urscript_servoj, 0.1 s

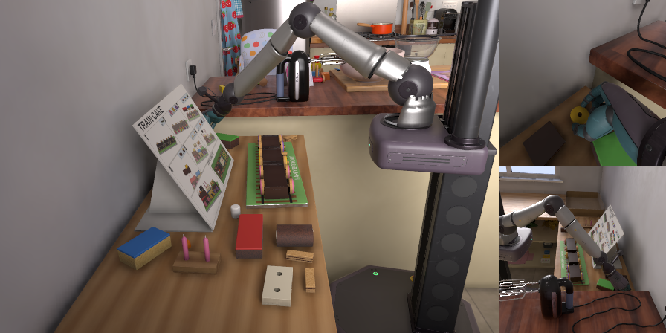R joints 11 60 -2 72 -33 3 83, 775 -128 25, 38 34 -86, 63 -78 -3, 23, tips 15 19 124, 15 70 125, 6 43 69, -10 41 61, -21 40 55. Torso joints 644. Base. Camera 203 1124 494, 26 -88 -40, -96 -27 -4
servoj([0.1861, 1.0494, -0.0390, 1.2508, -0.5759, 0.0602, 1.4545])
rq_move(193)
set_thumb([0.015, 0.019, 0.124])
set_index([0.015, 0.070, 0.125])
set_middle([0.006, 0.043, 0.069])
set_ring([-0.010, 0.041, 0.061])
set_little([-0.021, 0.040, 0.055])
set_torso([0.644])
set_base([0.000, 0.000, 0.0000])

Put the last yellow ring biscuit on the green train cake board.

servoj([0.2067, 0.9581, 0.0202, 1.3004, -0.5561, 0.1944, 1.5812])
rq_move(233)
set_thumb([0.015, 0.022, 0.124])
set_index([0.015, 0.067, 0.124])
set_ring([-0.010, 0.041, 0.062])
set_little([-0.021, 0.040, 0.056])
